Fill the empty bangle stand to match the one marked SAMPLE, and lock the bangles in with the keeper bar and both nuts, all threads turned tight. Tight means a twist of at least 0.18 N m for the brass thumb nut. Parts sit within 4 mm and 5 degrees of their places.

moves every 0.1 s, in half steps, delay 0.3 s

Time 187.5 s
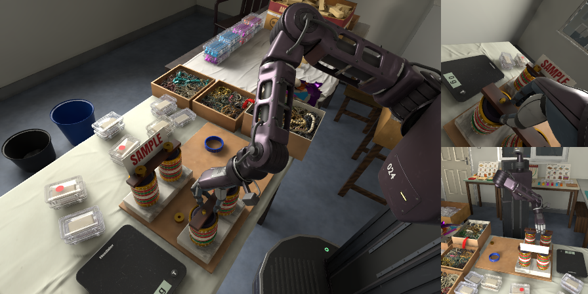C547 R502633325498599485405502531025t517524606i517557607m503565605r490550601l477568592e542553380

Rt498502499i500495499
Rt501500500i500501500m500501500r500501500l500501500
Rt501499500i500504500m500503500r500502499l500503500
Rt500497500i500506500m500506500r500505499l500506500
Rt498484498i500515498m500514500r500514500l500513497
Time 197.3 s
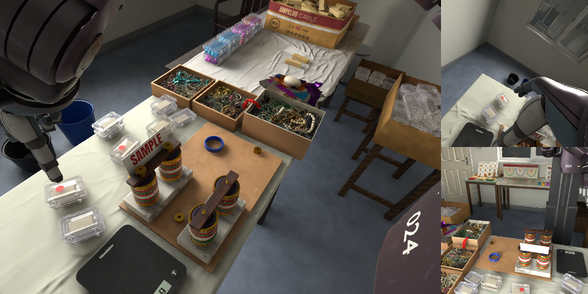C547 R446563301492599487425502566081t512490603i520589604m505590606r491533557l482533552e507486336

R536590529502534497500t500511500i500491499m500488500e480554502
R538598533502538497500t500507500i500490500m500488500e479560499
R538598533503538495500t500507500i500498501m500499500e483564501
R540596531503538495500t501520496i500492499m500494498r500501498l501501498e486572501
R540598531503538495500t500505499i500496499m500496499r500501500l501500500e490576501
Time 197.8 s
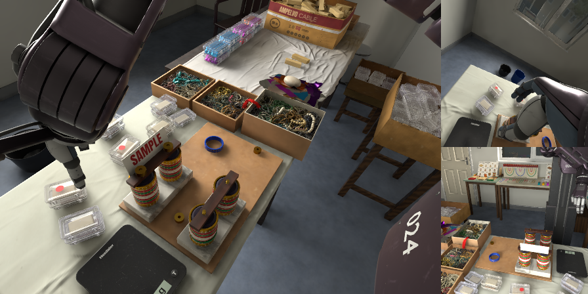C547 R452578306492599490440503580050t513509605i519572605m505572605r491533556l482532550e504495336

R538598533502538497500t501516496i500488498m500487498r500501498l500500498e493576500
R538596533502538497500t500490501i501501500m500500501r500500501l500500501e498576499
R540598534503540495500t500489502e502580497
R541598532503538495500e506582494
R540596531502538497500i500502501e517586499
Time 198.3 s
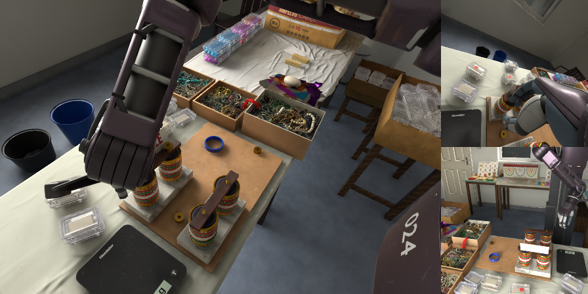C547 R462604316493600494471504596024t513525603i519561604m505561604r491534555l482533549e500514337

R538596533502538497500e528594501
R540598534503538495500
R538596533502538497500
R535592531502536497500
R533588527502532497500e531582472
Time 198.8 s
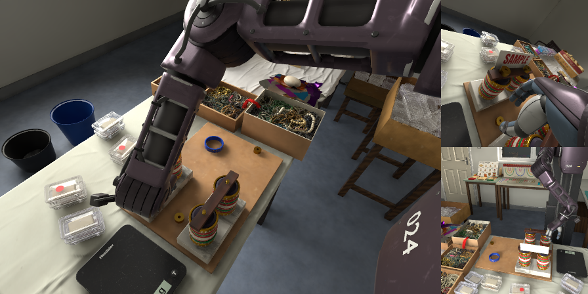C547 R471628324496600497503503600038t513514605i520564605m505564605r491534555l482533550e504537336

R523570519501524498500
R516550512501514498500
R509526505502506501500
R503508499502502501500
hold
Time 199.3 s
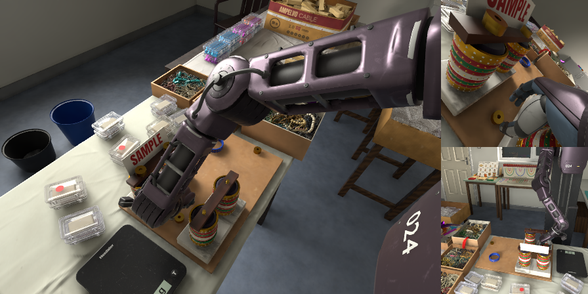C547 R481654334500600499536501593038t513514605i520564606m505564605r491534555l482533550e511558330

R499498497
R499500497
R499516495500506500500
R499532495500514500500
R500538496500512500500
R500538496
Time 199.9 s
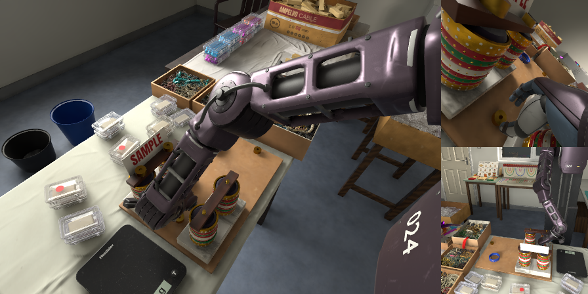C547 R482657335500600500539500592038t513514605i520564606m505564605r491534555l482533550e512561327

R499524497
R501508498
hold
R501500498
Rt500506500i500494500m500496501
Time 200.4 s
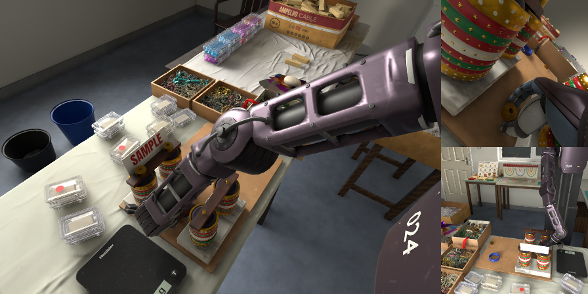C547 R482666334500600500545500589038t513514605i520564606m505564605r491534555l482533550e513570316

Rt500507500
Ri500494500m500495500
Rt500505500i500494500m500494500
Rt500505500i500494500m500494500
Rt500505500i500498500m501494500
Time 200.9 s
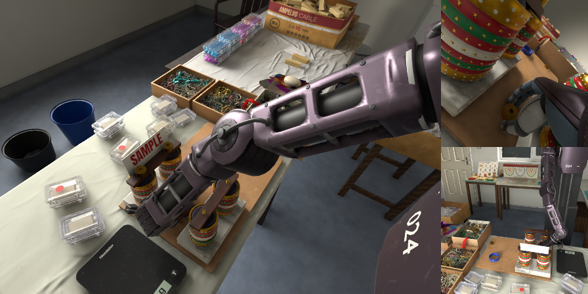C547 R482666334500600500545500589030t513518605i520560606m505561606r491534555l482533550e513570316

Rt500503499i499497499m500498499
Rt500509497i499494498m500496497r500500499l500500499
Rt501512496i499493498m500495497r500500497l501500498
Rt501512497
Rt501512497l501500498
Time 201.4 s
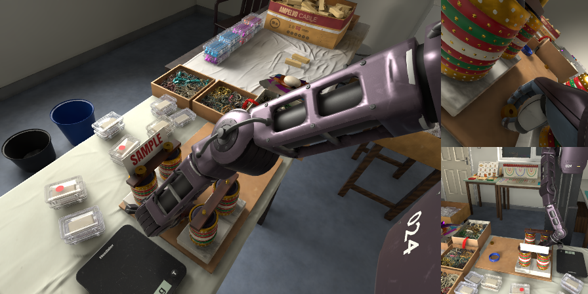C547 R482666334500600500545500589022t513521605i520556606m505556606r491534555l482533550e513570316

Ri499493498m500495498r500500498l500500498
Rr500500498l500500498
Rt501512497m500494498r500500498l500500498
Rt501513497r500500498
R499496497r500500498l500501498
R499470497500498500500t502514496r500501498
R501440498500494500500i498493498r500501498l500501498
